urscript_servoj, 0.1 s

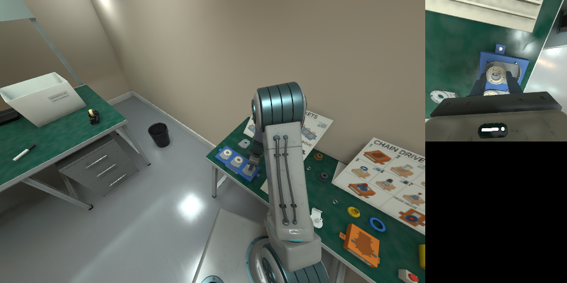R joints -36 41 -22 118 32 27 83, 476 138 56, -1 0 -100, -100 4 1, 44. Torso joints 541. Base. Camera -5 180 768, 60 25 -76, 39 -92 0
servoj([-0.6335, 0.7091, -0.3818, 2.0638, 0.5589, 0.4748, 1.4415])
rq_move(153)
set_torso([0.541])
set_base([0.000, 0.000, 0.0000])

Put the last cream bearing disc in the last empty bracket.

servoj([-0.6222, 0.7134, -0.3728, 2.0613, 0.5676, 0.4752, 1.4374])
rq_move(167)
set_base([0.000, 0.000, -0.0003])
